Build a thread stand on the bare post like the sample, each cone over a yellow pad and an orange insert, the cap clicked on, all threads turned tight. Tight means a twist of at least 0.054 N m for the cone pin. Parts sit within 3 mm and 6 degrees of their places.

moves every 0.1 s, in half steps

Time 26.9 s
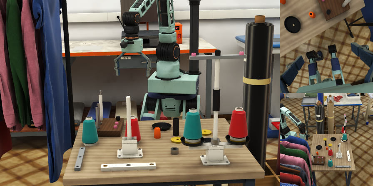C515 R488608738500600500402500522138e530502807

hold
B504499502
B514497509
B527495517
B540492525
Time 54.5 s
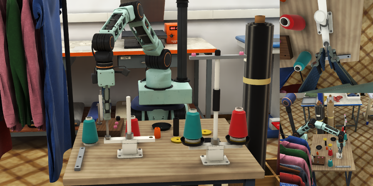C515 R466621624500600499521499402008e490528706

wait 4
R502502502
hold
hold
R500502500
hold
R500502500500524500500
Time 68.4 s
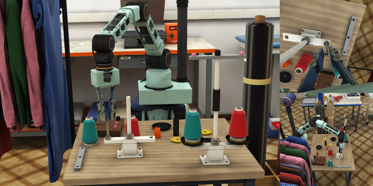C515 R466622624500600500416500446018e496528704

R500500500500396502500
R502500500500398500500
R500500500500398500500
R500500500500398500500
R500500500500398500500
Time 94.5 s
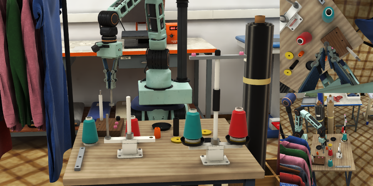C515 R467602675499600500408499540008e514503745

R538474456500462500500
R540480456500462500500
R538486454500462500500
R538490456500462500500
R538494456500462498500
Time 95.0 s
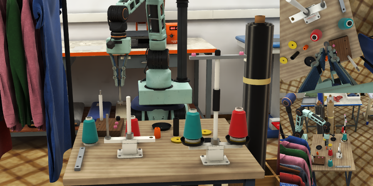C515 R478597663499600501400499505008e515504740

R538498456500462498500
R538504456500462500500
R538506456500462500500
R540508456500462500500
R538512456500462500500
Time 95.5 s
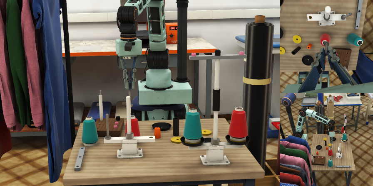C515 R489598651499600501405500469008e516507732

R538514456498462500500
R538518454498462498500
R538520454500462498500
R538524456500462500500
R538526456500462500500
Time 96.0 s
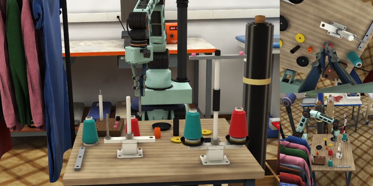C515 R498603640499600501420500440008e516511722

R540528456498462500500
R538532456498464500500
R539534458500464500500
R531530463500468500500
R525524472498476498500
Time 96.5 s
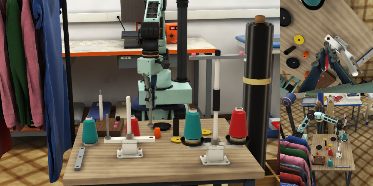C515 R509612628499600501448500415008e517517712

R514514484498486498500
hold
hold
R500498502
hold
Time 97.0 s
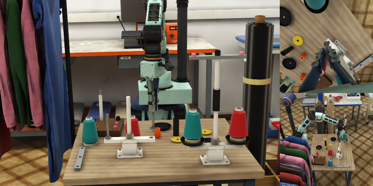C515 R511614626499600500453500412008e517518710

hold
R492508497
R485516494
R487522496
R494522499
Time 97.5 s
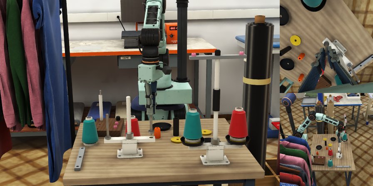C515 R509617625500600500453500412008e516519709

R498518500
R498512500
R500508500
R500508500
hold
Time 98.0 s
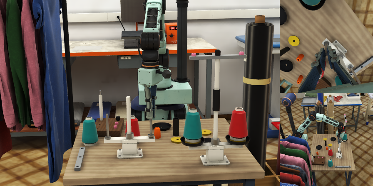C515 R509621625499600500453500412008e516520708

R500502500
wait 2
R500500500500544498500
R500502500500590498500
R500502500500606500500e530502496
R500502500500604500500
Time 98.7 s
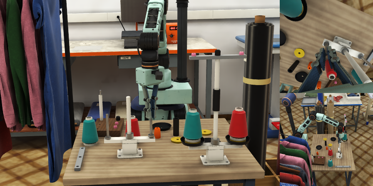C515 R509621625500600500416500446008e520520707

R500502500502606500500
R502502500502606500500
R502502500500606500500
R502502502500606500500
R502502500502604500500
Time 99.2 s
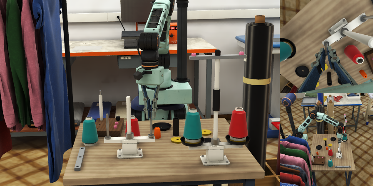C515 R508621625500600500409500542008e526521707

R502502500502606500500
R502502500500606500500
R502502500500606500500
R502502500500604500500
R502500500500604500500
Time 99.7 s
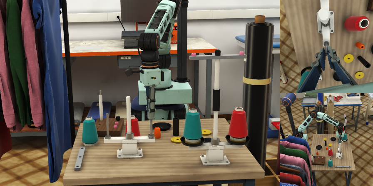C515 R509621625500600500485500599008e532523705

R502500500500606500500e531512492
R502500500502606500500
R502502500502604500500
R500502500500604500500
R502502502500606500500
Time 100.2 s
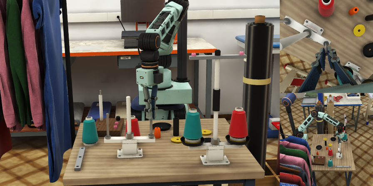C515 R509621625500600500574500567008e540526704

R502502500502598500510
R500502500502560500500
R500502500502522500500
hold
R498500500500492500500
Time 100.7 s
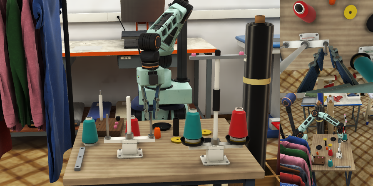C515 R509621625500600500597500526019e543528703

R500500500500456500500
R500498500500418500500
R498498500500400500500
R500500500500396500500
R500500500498396500500
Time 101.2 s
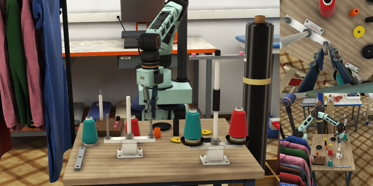C515 R509621625500600501557499582019e538525704

R500500500498396500500e478490505
R498500500500396500500
R500500498500396500500
R500500500500396498500
R500498500500398498500
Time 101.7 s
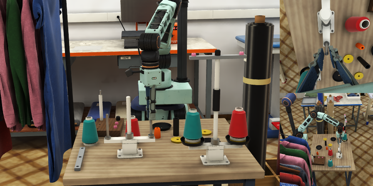C515 R509621625500600500464500593019e531522706

R500500500500394500500
R500500500500396500500
R500500500500396500500
R498498500500396500500
R500500500500396500500
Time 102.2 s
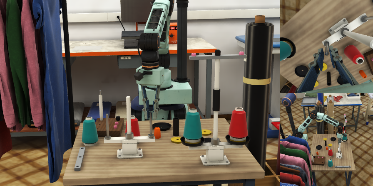C515 R509621625500600501402500521019e524521707

R500500500500396500500
R500500500500396500500
R500500500500396500500
R500500500500398500500
R500500500500398500500
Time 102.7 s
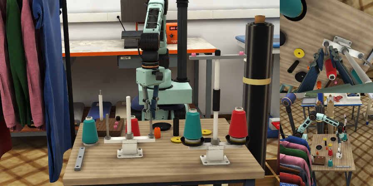C515 R509621625500600500427500432019e518520707

R500500502500394500500e484500502
R500500500500394500500
R500500500500396500500
R498500500500396500500
R500500500500396500500
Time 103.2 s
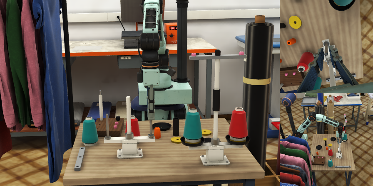C515 R509621625500600500517500401019e513520708

R500500500500396500500
R500500500502396500500
R500500500502400500500
R500502500500426500500
R500500500500458498500
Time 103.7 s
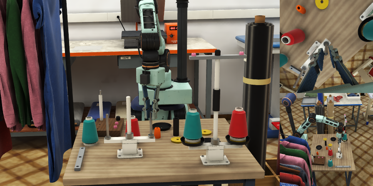C515 R509621625500600501587501450019e507521708

R500500500500482498500
hold
hold
R502500500500500500500
hold
R500500502
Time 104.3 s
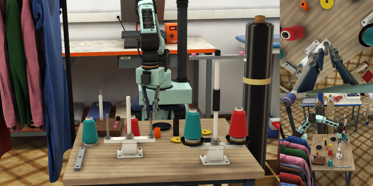C515 R509621625500600500591500458019e506521708

R500500502500500500481
hold
R500500500
hold
hold
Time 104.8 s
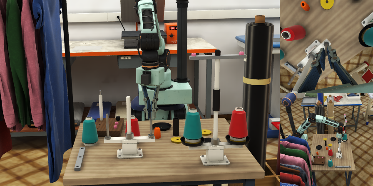C515 R509621625500600500591500458009e506521708

hold
R500500500500508500500
R500500500500544500500
R500500500500584500500
R500500500500602502500
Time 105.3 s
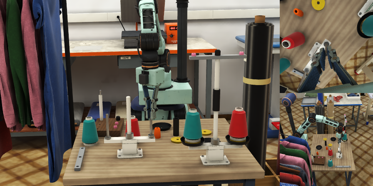C515 R509621625500600500573500431008e508521708

R500500500500606502500
R500500500500606500500
R498500502500608500500
R500500502500606502500
R500500500500608502500
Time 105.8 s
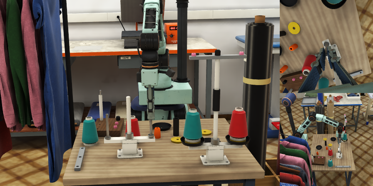C515 R509621626500600500481500402008e514520708

R500500500500604500500e530500496
R500500500500606500500
R500500500500606500500
R500500500500606500500
R500500500502604500500
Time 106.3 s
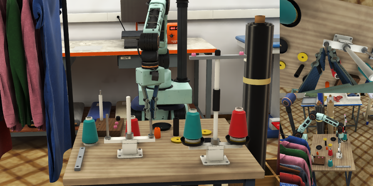C515 R509621626500600500407500463008e521520707

R502500500502604500500
R502500500500606500500
R502500500500608500500
R502500500500608500500
R502500500500606500500
